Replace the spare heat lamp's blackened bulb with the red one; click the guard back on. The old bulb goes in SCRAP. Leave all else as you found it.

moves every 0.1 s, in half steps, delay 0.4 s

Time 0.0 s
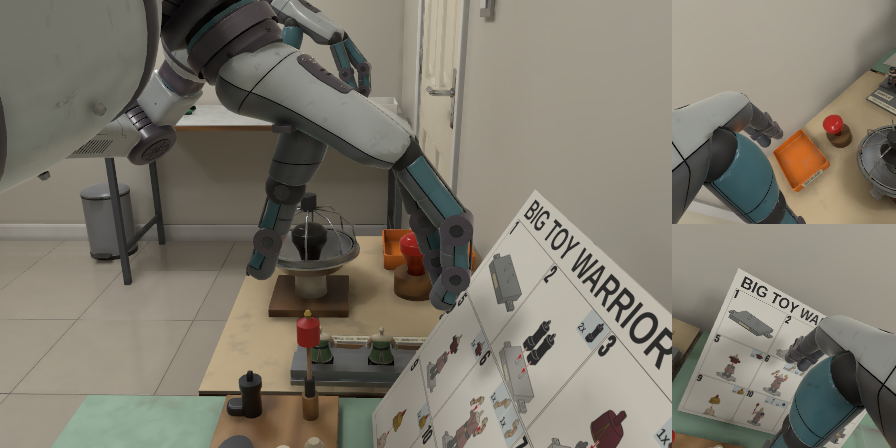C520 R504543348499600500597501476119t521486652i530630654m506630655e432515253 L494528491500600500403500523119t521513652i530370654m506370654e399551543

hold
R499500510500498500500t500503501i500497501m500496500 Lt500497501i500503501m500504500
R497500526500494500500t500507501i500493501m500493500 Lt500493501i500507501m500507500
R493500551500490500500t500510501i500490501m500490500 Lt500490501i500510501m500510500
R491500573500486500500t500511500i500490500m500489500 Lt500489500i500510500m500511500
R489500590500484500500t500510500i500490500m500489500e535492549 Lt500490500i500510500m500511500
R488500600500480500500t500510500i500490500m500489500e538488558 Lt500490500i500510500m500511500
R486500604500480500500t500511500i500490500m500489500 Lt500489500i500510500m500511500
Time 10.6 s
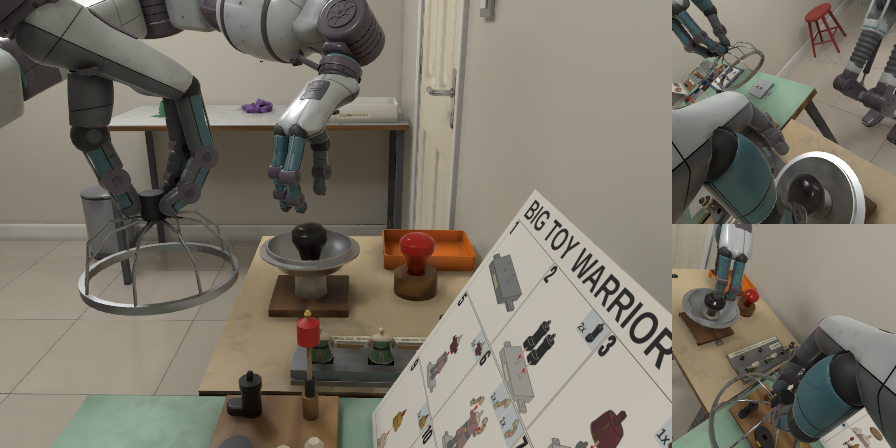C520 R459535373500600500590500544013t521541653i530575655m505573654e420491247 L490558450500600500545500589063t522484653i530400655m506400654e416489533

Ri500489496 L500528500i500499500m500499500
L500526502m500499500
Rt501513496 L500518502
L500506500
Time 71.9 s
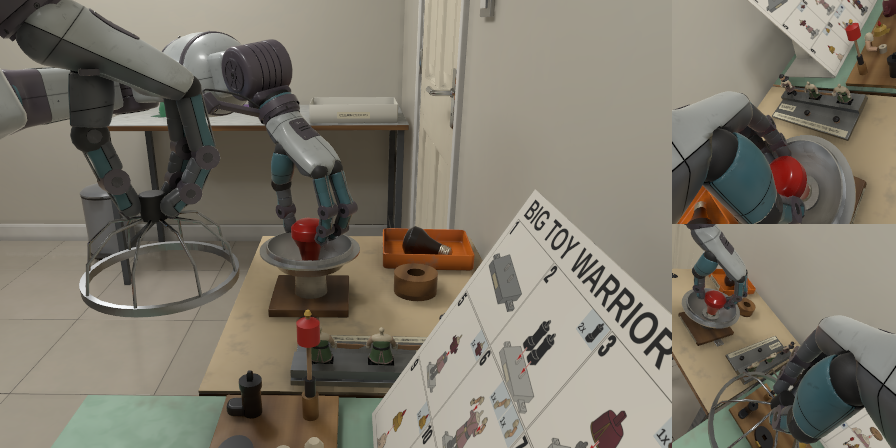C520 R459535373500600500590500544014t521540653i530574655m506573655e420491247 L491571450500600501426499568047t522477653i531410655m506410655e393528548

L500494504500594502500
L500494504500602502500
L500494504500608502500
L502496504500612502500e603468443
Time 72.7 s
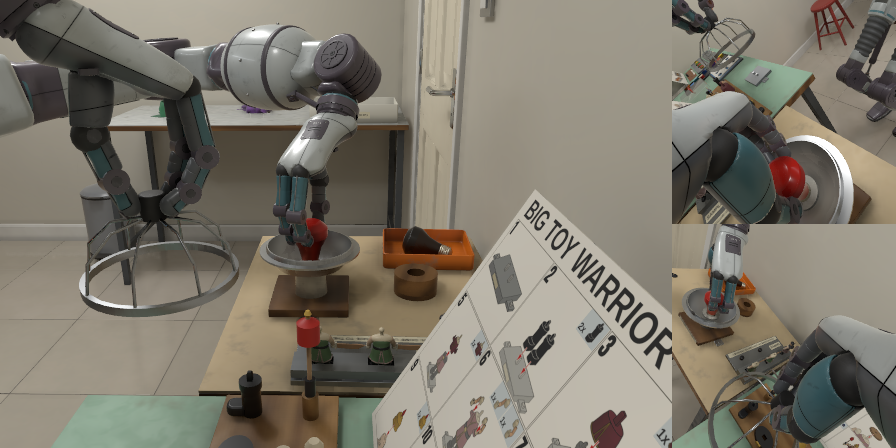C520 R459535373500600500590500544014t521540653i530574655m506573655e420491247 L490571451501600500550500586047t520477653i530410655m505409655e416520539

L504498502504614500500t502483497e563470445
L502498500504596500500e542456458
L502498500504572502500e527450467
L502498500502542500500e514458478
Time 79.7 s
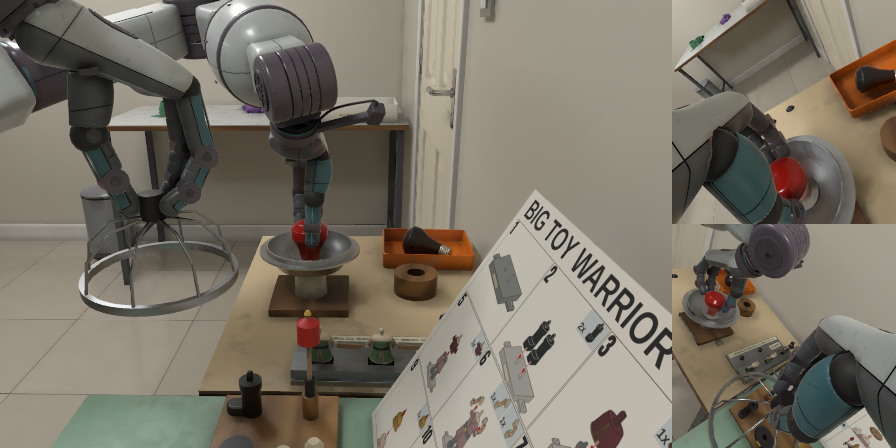C520 R459535373500600500590500544014t522540653i530575655m506573655e420492247 L492570451500600500509500400053t521480653i530406655m505407655e441498519

Lt501486498i499506498m501504498
Lt501480497i499510497m501507498
hold
L500500500500512500500i500512498m500508498
L500498498500530500500
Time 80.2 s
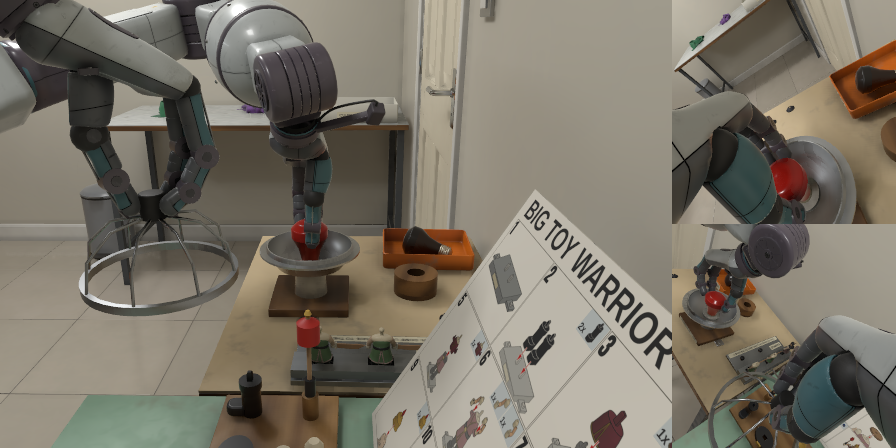C520 R459535373500600500590500544014t522540653i530575655m506573655e420492247 L492570451500600500509500400050t521481653i530411655m505410655e441498519

L500498498498562498500
Rt500514496 L500500498498592498500
L500498496498606498500
L498498496498606496500
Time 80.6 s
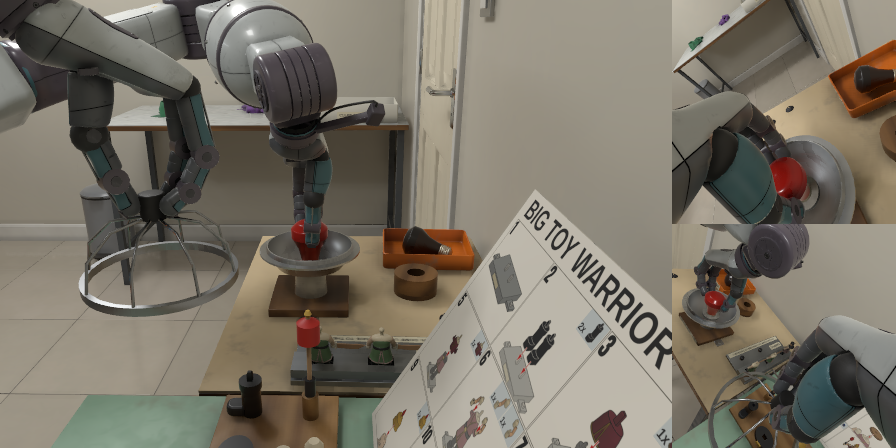C520 R459535373500600500590500544014t522540653i530575655m506573655e420492247 L492570451500600500506500400048t521479653i530411654m506410654e441498520

L498498496498604496500e399582573
L496496498498604496500
L496496500498602496500
L496496500496596496500
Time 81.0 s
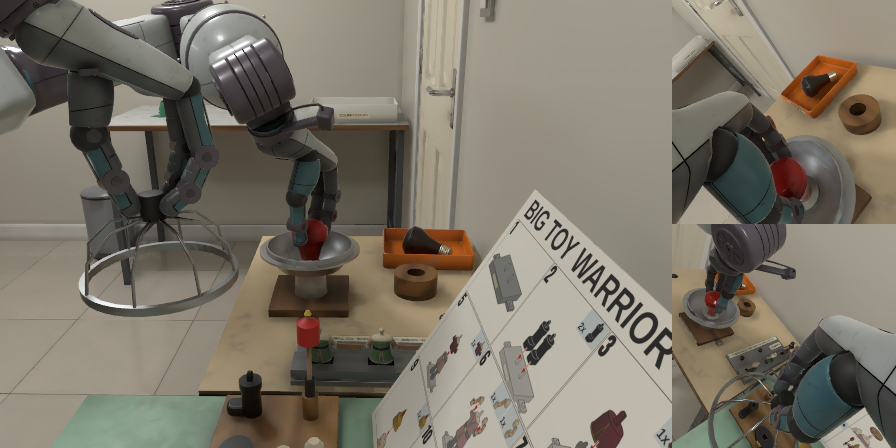C520 R459535373500600500590500544014t521540653i530575655m506573655e420492247 L493570450499600500451500413048t521479653i530411655m505411654e431504529

L496494500496592498500
L496494500496588498500e422536526
L496494502496584498500
L496494502496580498500
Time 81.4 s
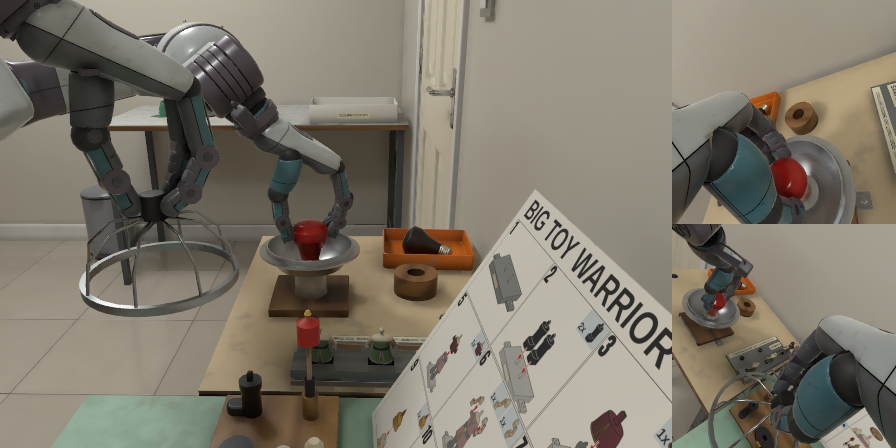C520 R459535373500600500590500544014t521540653i530575655m506573655e420492247 L492570450499600502405500469047t522479653i530411655m505411654e410519542

L496494504496578498500
L498494504496578498500
L498494504496578500500
L498494504498580500500
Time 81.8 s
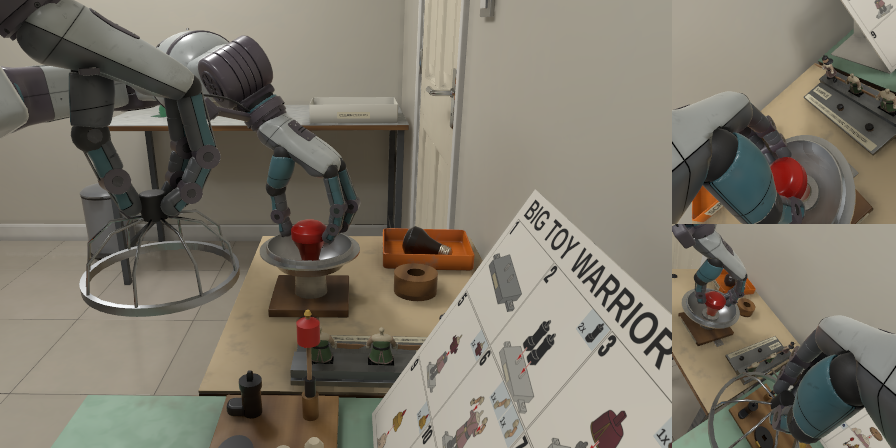C520 R459535373500600500590500544014t521540653i530575655m506573655e420491247 L492571449499600502405499532047t522478653i530410655m505410655e395527547

L498494504498582500500
L498494504498586500500
L500494504498592502500
L500496504500600502500
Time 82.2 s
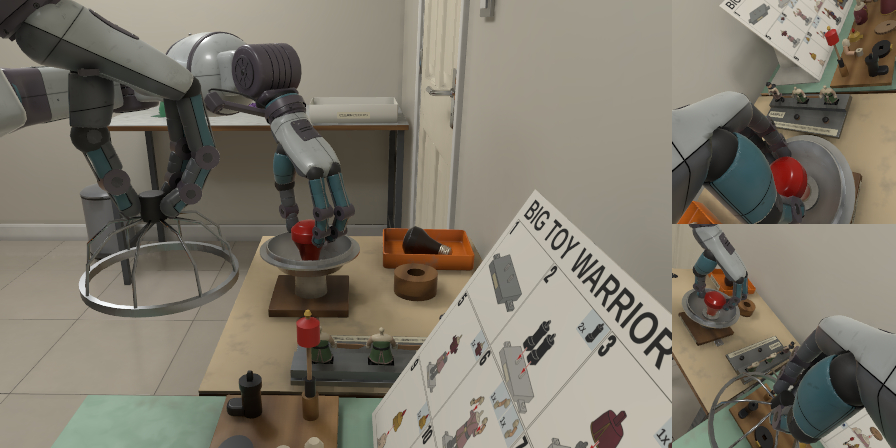C520 R459535373500600500590500544014t521540653i530575655m506573655e420491247 L491571449500600501437499578047t522478653i530410655m505410655e394527547

L500496504500606502500
L500496504500610500500
L500496504500614502500
Re500502500 L502498504502614502500e600470438
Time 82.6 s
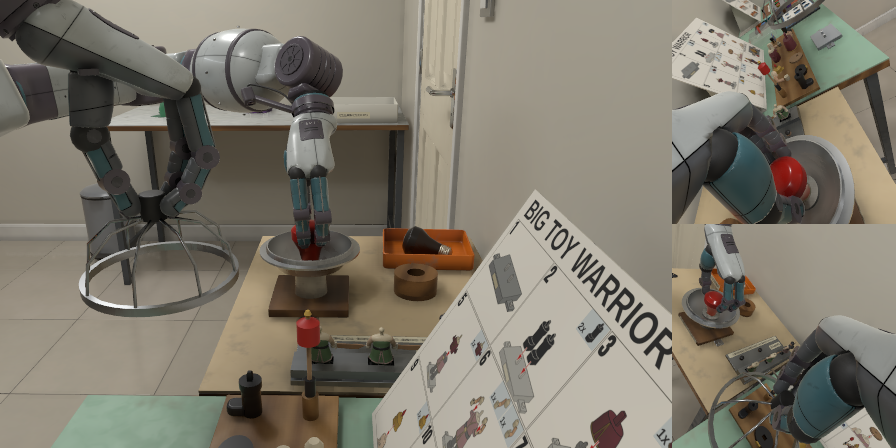C520 R459535373500600500590500544014t521540653i530575655m506573655e420491247 L491571450501600500494500600047t522477653i530409655m505409655e404523544

L502498504502614502500e590462437
L502498502502614500500
L502500502502614500500e567476445
L502500502504608500500e551468453
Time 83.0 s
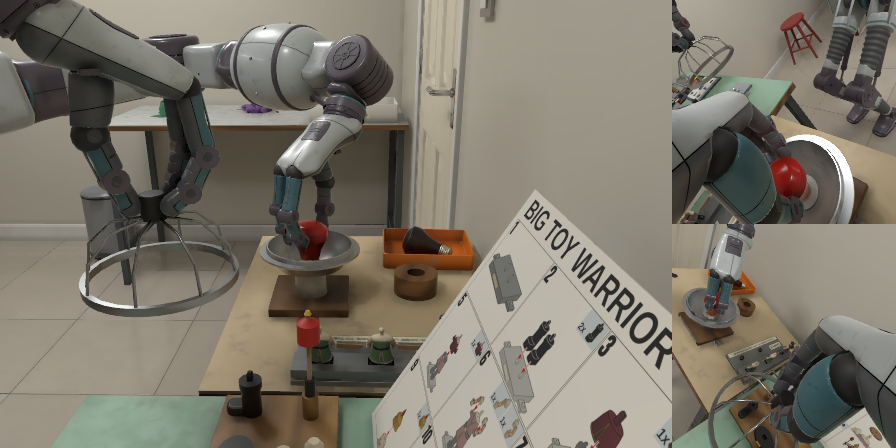C520 R459535373500600500590500544014t521540653i530575655m506573655e420491247 L491571451501600499567500575047t521477653i530410655m505409655e424518535

L502500500504586500500e534454462
L502498500504558500500e519456474
L500498500502528500500
Rt502514496
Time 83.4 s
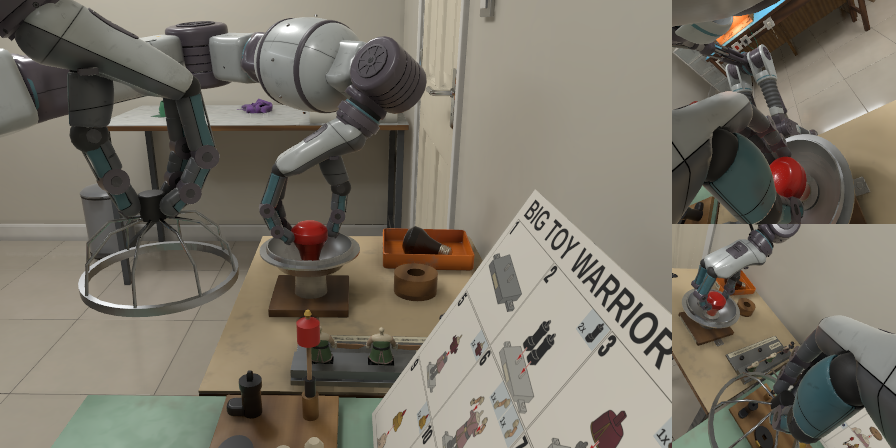C520 R459535373500600500590500544014t521540653i530575655m506573655e420492247 L491571451501600498600499503047t521478653i530410655m505410655e439512524

hold
hold
Lt500489499i500508499m500505499
Lt500497500i500502500m500501500
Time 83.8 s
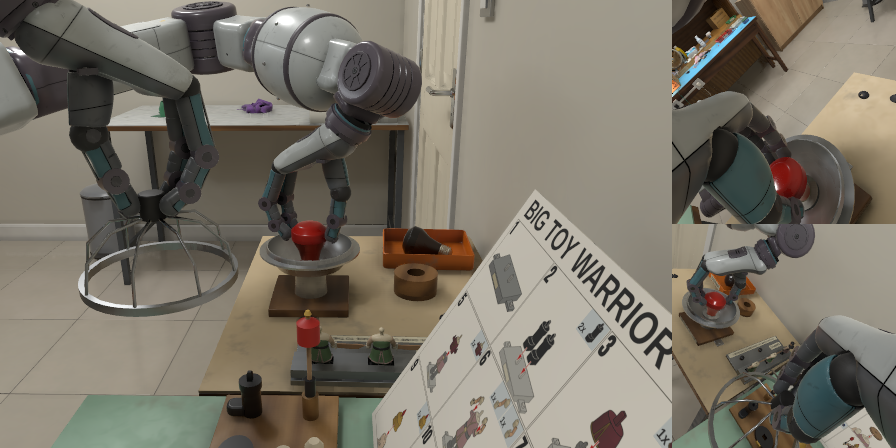C520 R459535373500600500590500544014t521540653i530575655m506573655e420492247 L492571451500600500591500458047t521478653i530410655m505410655e444505518

Lt500501500i500499500m500499500
hold
Li500499500m500499500
Lt500501500i500499500m500499500
Lt500503500i500496500m500496500
Lt500505500i500493500m500493500
Lt500503500
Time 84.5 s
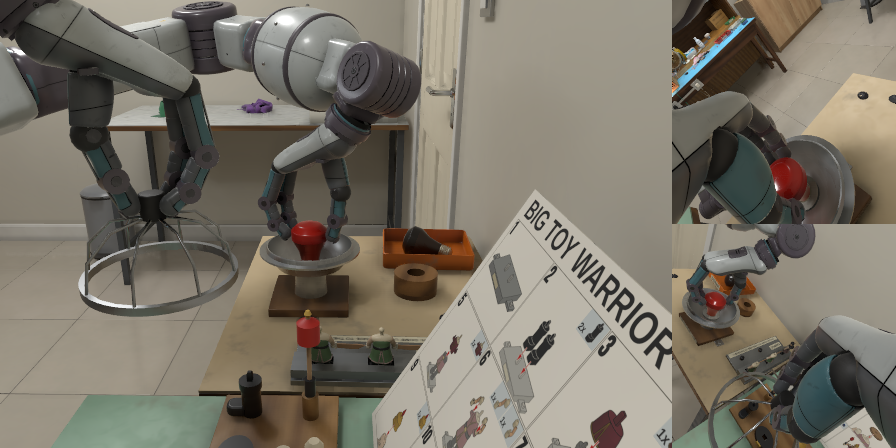C520 R459535373500600500590500544014t521540653i530575655m506573655e420492247 L492570451500600500591500458051t521480653i530409655m505409655e444505518

Lt500501500
L500500500500496500500t500498500
L500500500500482500500e496496502
L500500500500460500500i499500500
L498500500500426500500e476506523
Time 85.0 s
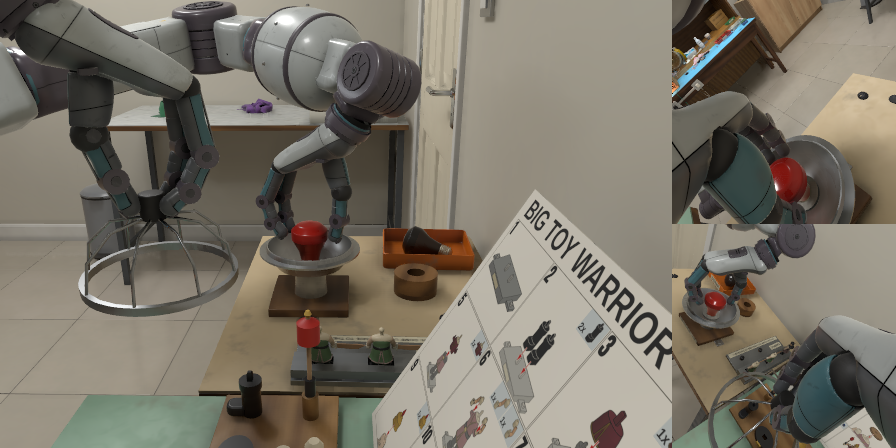C520 R459535373500600500590500544014t521540653i530575655m506573655e420492247 L492570451500600500591500458062t521484653i530402655m505402655e444505518

L498500502500400502500
L498498502500388502500e447522548
L498498500498386502500
L498496498498386500500
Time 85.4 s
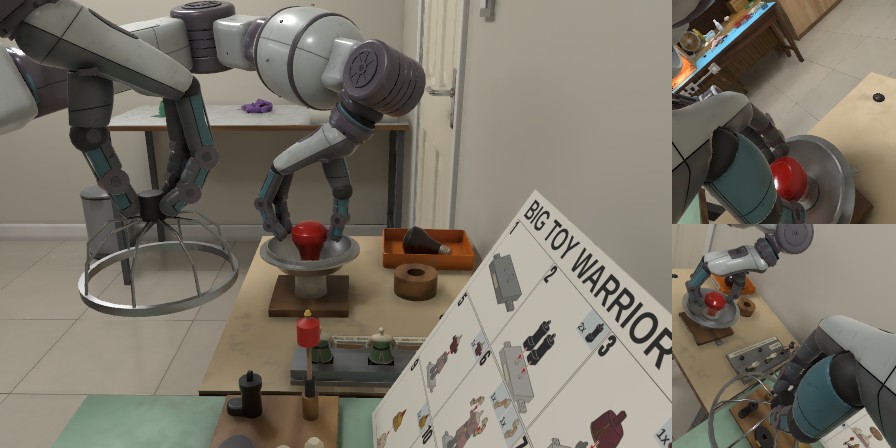C520 R459535373500600500590500544014t521540653i530575655m506573655e420492247 L492570451501600500597500477060t521482653i530402655m505401655e443505519

L498498500498386500500
L498498500498386498500
L498498500498388498500
L500496498496392498500
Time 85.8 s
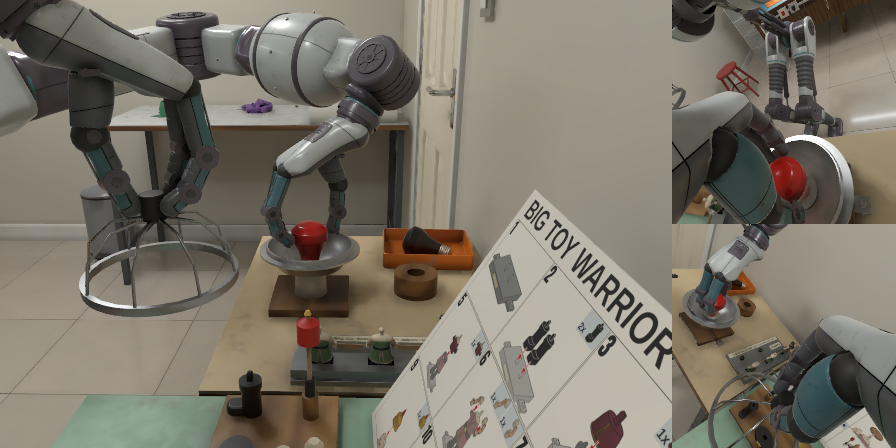C520 R459535373500600500590500544014t521540653i530575655m506573655e420492247 L491571451500600501584499554060t521482653i529402655m505401655e433509528

L500496498496396498500
L500498498496404498500
L500498498498412498500
L500498498498416498500
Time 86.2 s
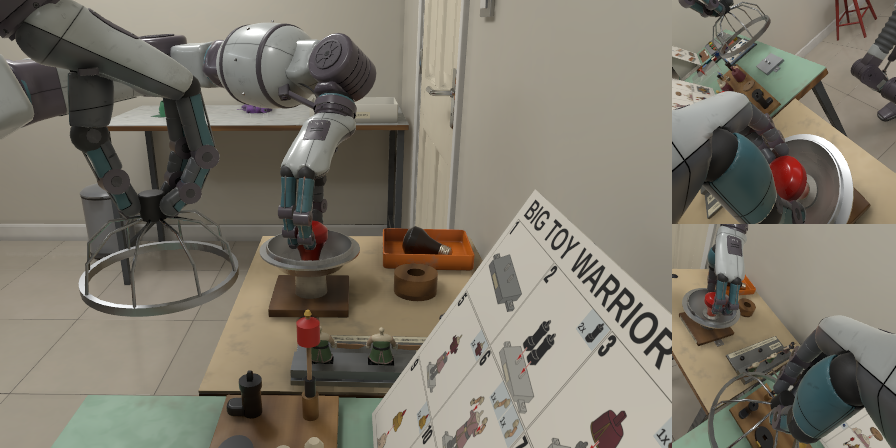C520 R459535373500600500590500544014t521540653i530575655m506573655e420492247 L491571451499600502520498598060t521482653i529402655m505401655e415518540

L500498498500420496500
L500500498500422496500
L502498498500422498500
L502500498500420498500
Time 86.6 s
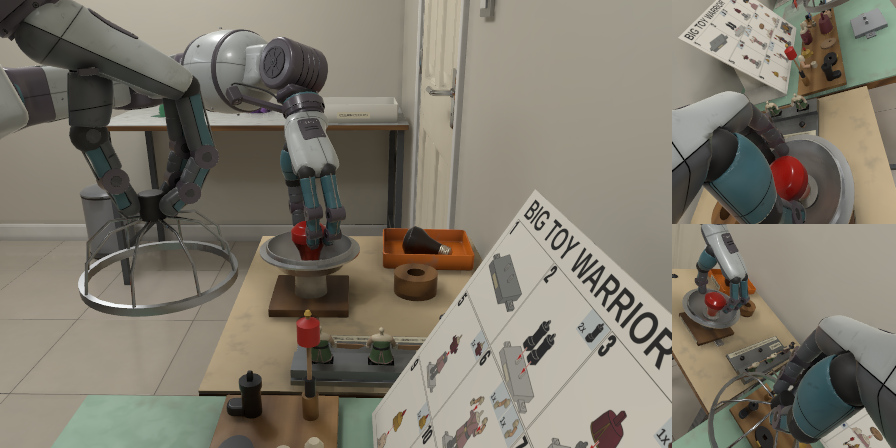C520 R459535373500600500590500544014t521540653i530575655m506573655e420492247 L491571450498600501454499589060t521482653i529402655m505401655e398526546

L502500498502420500500
L502500498502418500500
L504500500502414500500
L504502500504408500500
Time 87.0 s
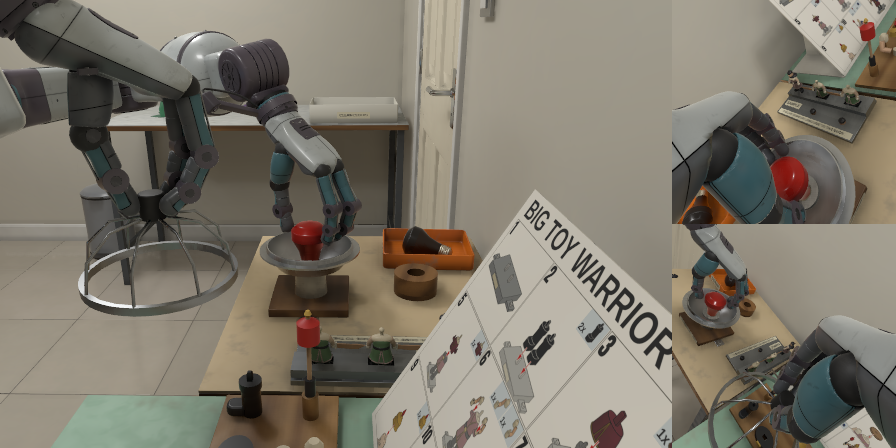C520 R459535373500600500590500544014t521540653i530575655m506573655e420492247 L491571450499600500413499549060t521482653i529402655m505401655e393528548

L504502500504404500500
Re500500500 L504500500504400502500e617458448
L502500500504396502500e620452438
L502498500506394501500
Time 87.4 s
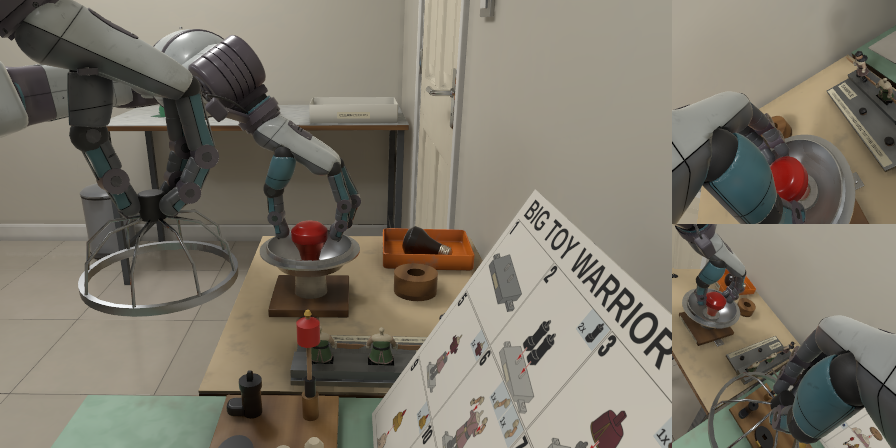C520 R459535373500600500590500544014t521540653i530575655m506573655e420492247 L492571450499600498400499491060t521482653i529402655m505401655e400525546

L502500502506408503500e596464438
L502500500504430504500e567452449
L500500500504442504500e548436457
L498498502504446502500e538430458
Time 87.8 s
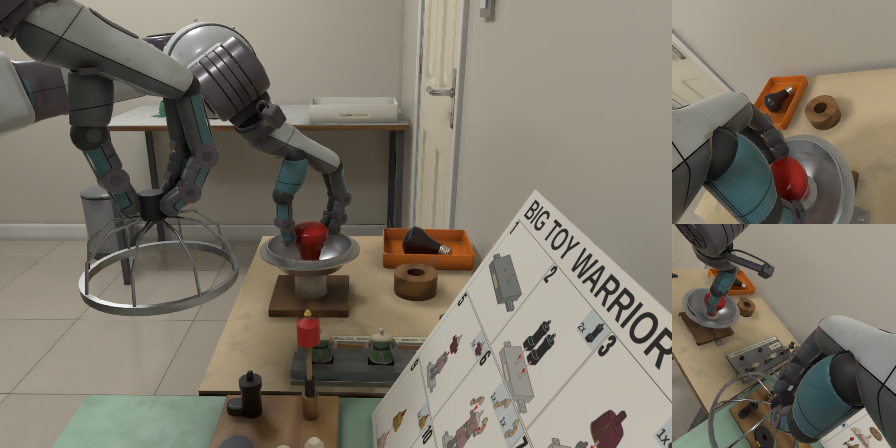C520 R459535373500600500590500544014t521540653i530575655m506573655e420491247 L492571450500600498432498427060t521482653i529402655m505401655e421517537

L500498502504446502500e532440463
L500498500502446502500e529452465
L500500500502460502500
L502498500502480502500
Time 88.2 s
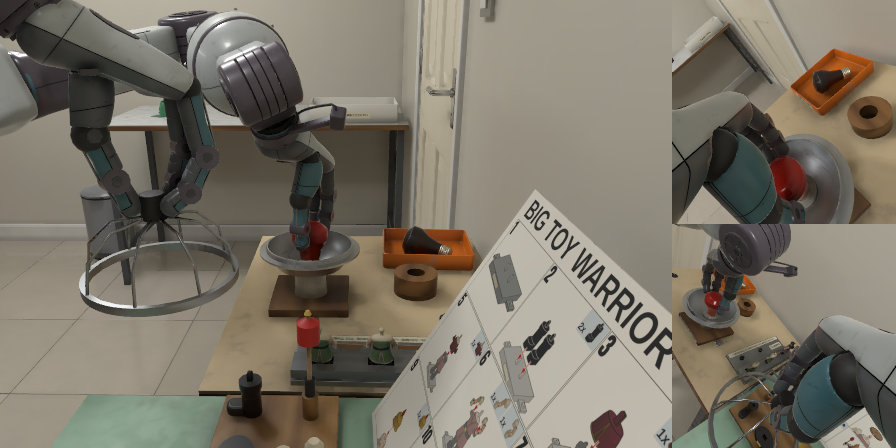C520 R459535373500600500590500544014t521540653i530575655m506573655e420492247 L492571451500600499476499403060t521482653i529402655m505401655e435508526

hold
hold
hold
hold
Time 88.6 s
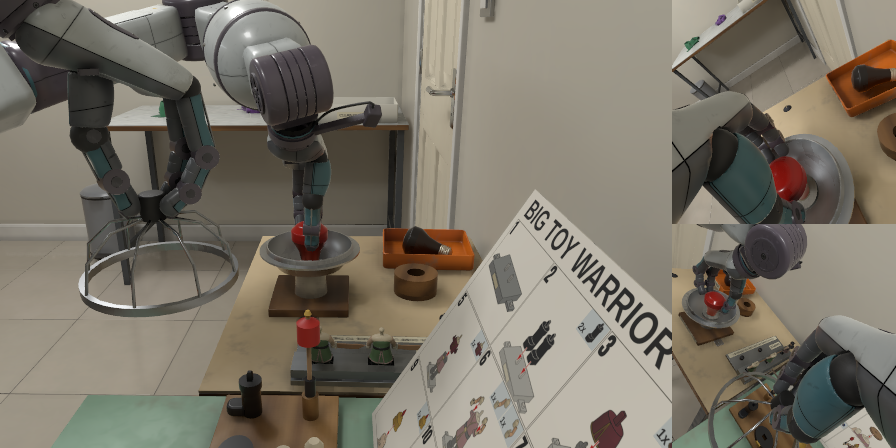C520 R459535373500600500590500544014t521540653i530575655m506573655e420492247 L492571451501600500508500400060t521482653i529402655m505401655e440499520

hold
L500502500
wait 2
Li500501500m501501500
Lt500496500i500505500m501505500
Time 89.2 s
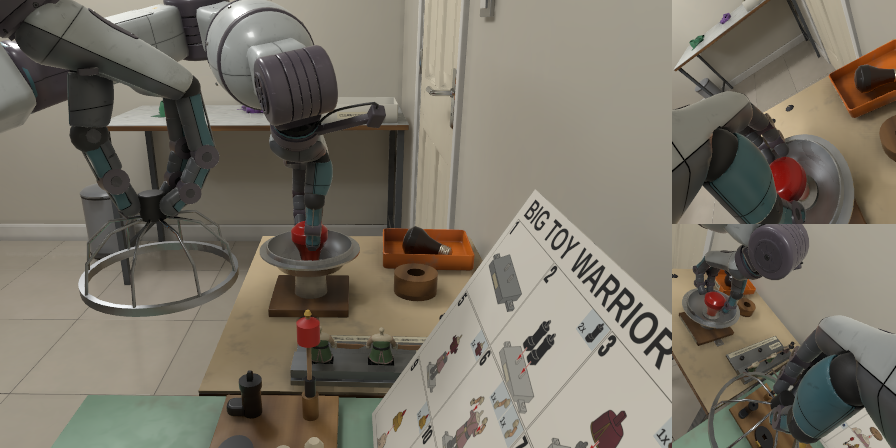C520 R459535373500600500590500544014t521540653i530575655m506573655e420492247 L493570451500600500509500400060t521482653i529402655m505401655e441499519

Lt500495500i500506500m500506500
Lt500495500i500506500m500506500
Lt500501500i501507500m500506500
Lt500501500i501507500m500506500
Lt500499499i500502499m500501499
Lt501490499i500505499m500502499
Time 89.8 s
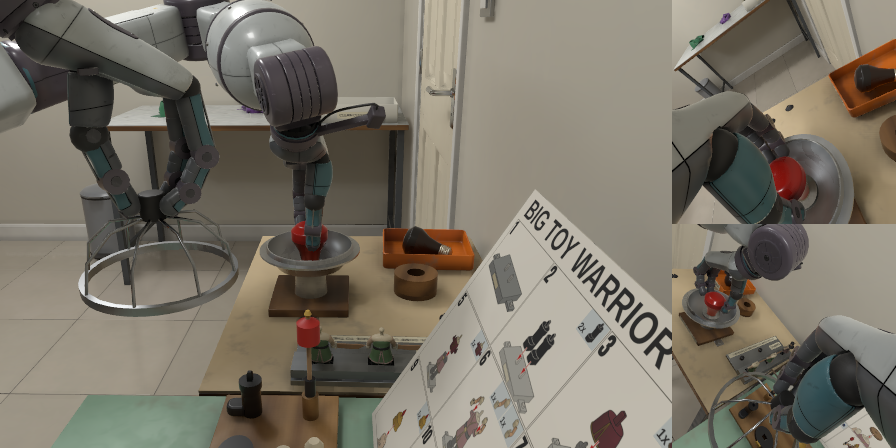C520 R459535373500600500590500544014t521540653i530575655m506573655e420492247 L493571451500600500509500400054t521480653i529406655m506405655e441499519

Lt501483498i499508498m500503498
Lt501480497i500511497m500505498
Lt501482497m500506498
L500500500500510500500t501482497i500513497m501508498e494496505
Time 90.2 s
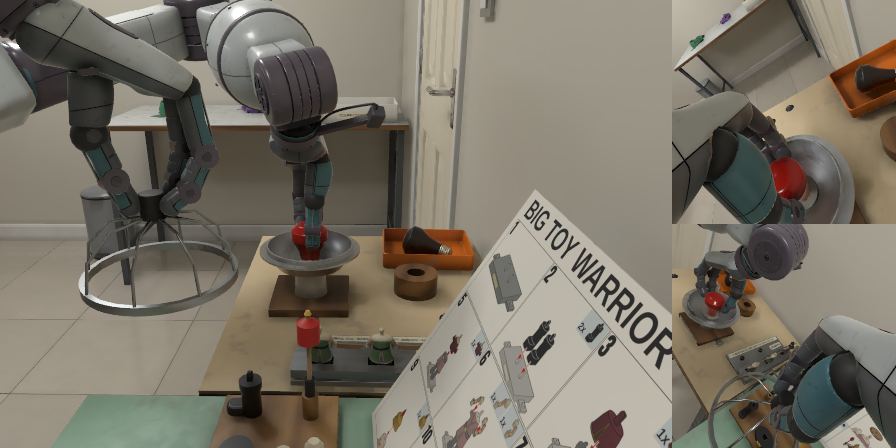C520 R459535373500600500590500544014t521540653i530575655m506573655e420492247 L493571451500600500509500400050t521481653i530410655m506410655e441499519

L500498500500526500500e487498511
L500498498500554500500e473522531
L500498498500584498500
L500498498498602498500e428560568
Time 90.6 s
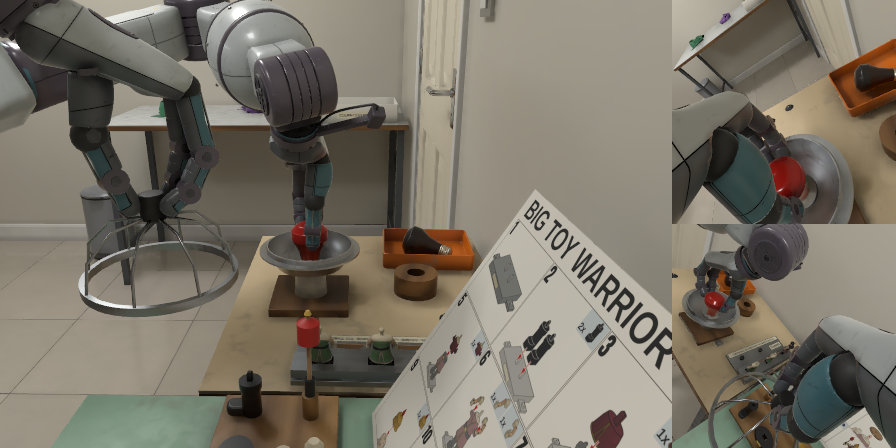C520 R459535373500600500590500544014t521540653i530575655m506573655e420492247 L493571451500600500509500400047t521477653i530410654m505409654e441499519

L498498498498606498500
L498498498498604496500
L498496498498602496500
L498496500498600496500
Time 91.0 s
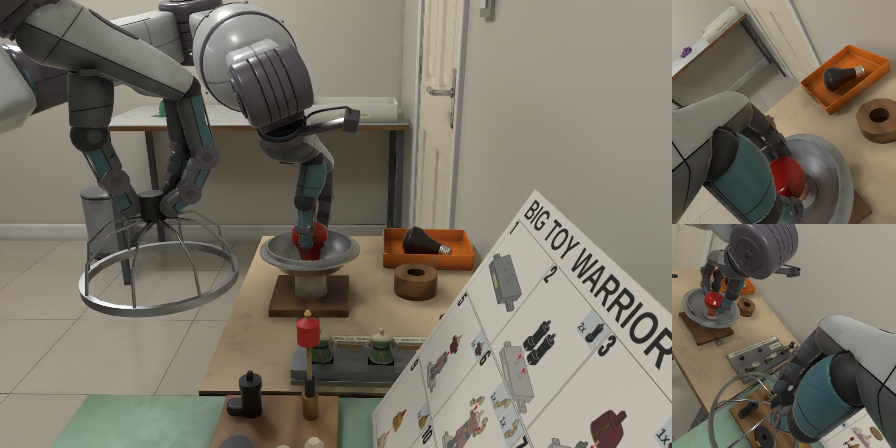C520 R459535373500600500590500544014t521540653i530575655m506573655e420492247 L493571450499600500473500404047t521477653i530410654m506410654e436502525

L496494500496596496500
L496494500496592496500
L498494500496588496500
L498494502496584496500
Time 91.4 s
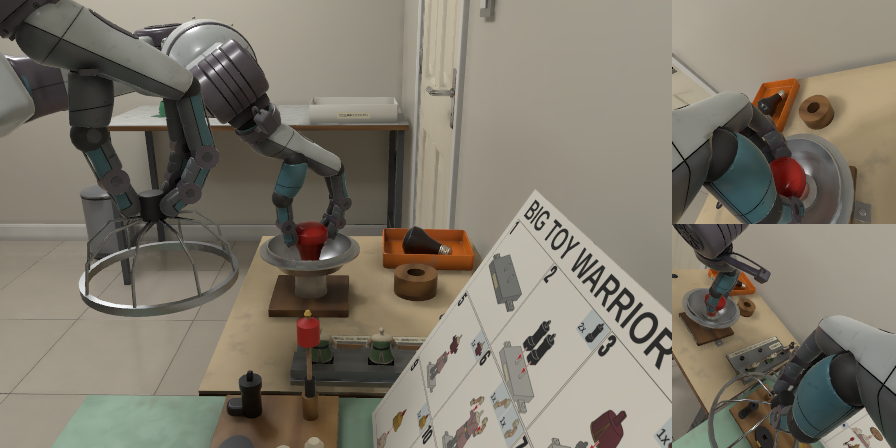C520 R459535373500600500590500544014t521540653i530575655m506573655e420492247 L492571450498600501415499448047t522478653i530411654m506410654e417515538

L498492502496580498500
L498492502496578498500
L498492502496578498500
L498492504496578500500
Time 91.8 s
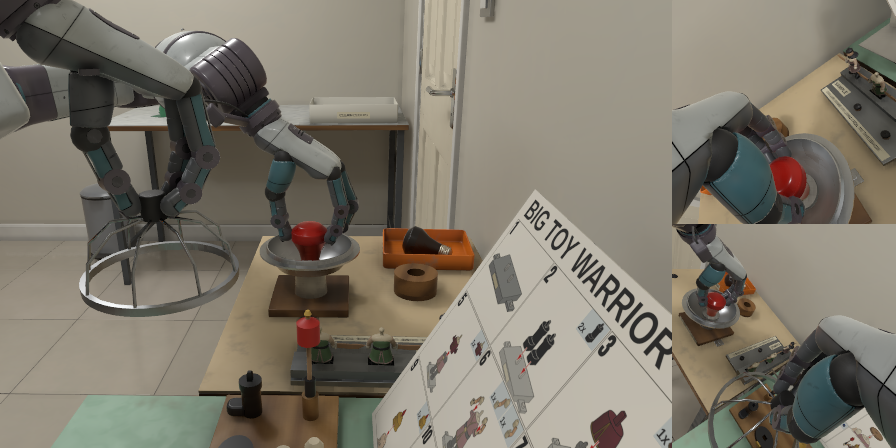C520 R459535373500600500590500544014t521540653i530575655m506573655e420492247 L492572449499600502401499513047t522478653i531410654m506410654e399526546

L500492504496580500500
L500492504496580500500
L500492504496574500500
L500494502498564500500
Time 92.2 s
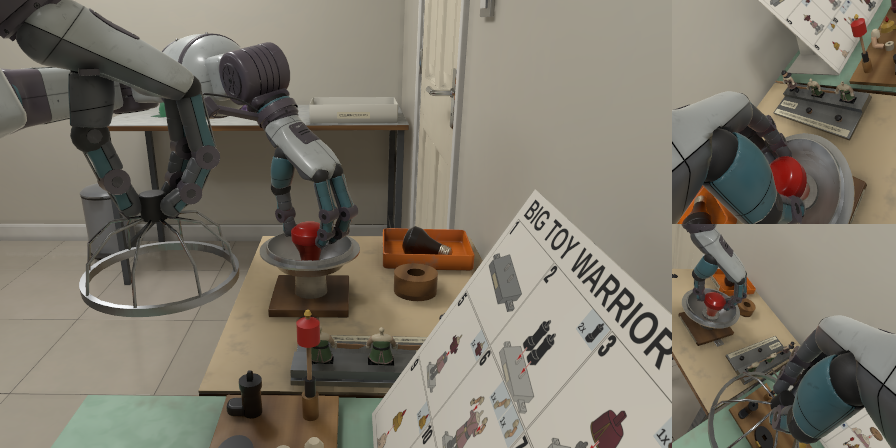C520 R459535373500600500590500544014t521540653i530575655m506573655e420492247 L491572449500600502424499565047t522477653i531410655m506410655e393528548

L500494502498560502500
L500494502500558502500
L500494502500558502500
L500494502500558502500
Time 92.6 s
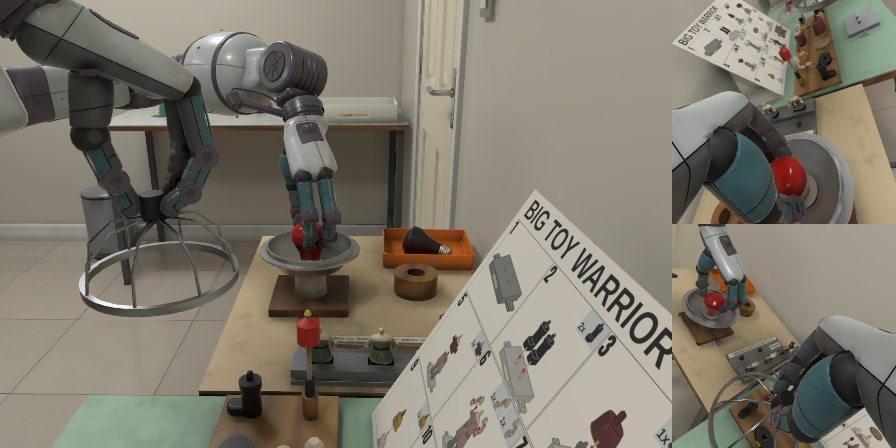C520 R459535373500600500590500544014t521540653i530575655m506573655e420492247 L491572450501600501470500596047t523476653i531409655m506409655e399525546

L498494502498544502500t493483497i499515497
hold
L502496502t490484496
hold
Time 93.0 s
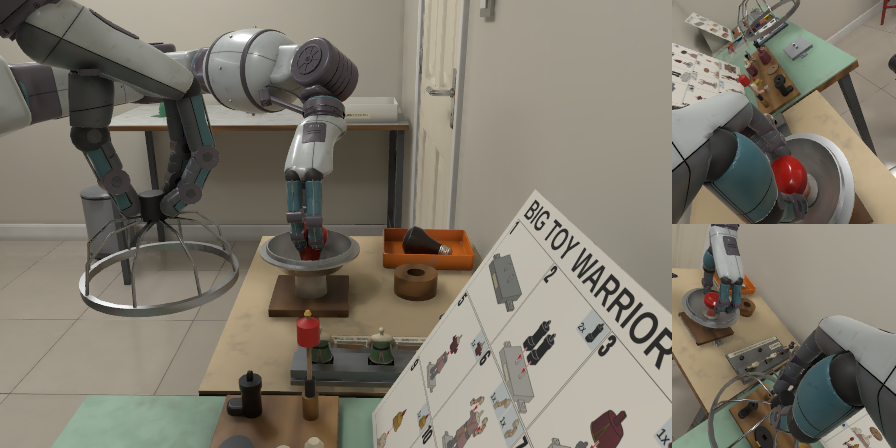C520 R459535373500600500590500544014t521540653i530575655m506573655e420492247 L491572450501600500511499599046t527476653i530409655m506410655e409522542

Rt503515496 Lt493487497i500512498m501507498
Rt504522493i499485495m501494498 Lt495494499i500506499m500503499
Rt504524492i499483494m501493497 Lt500500501i500499500m500499500
Lt500501500
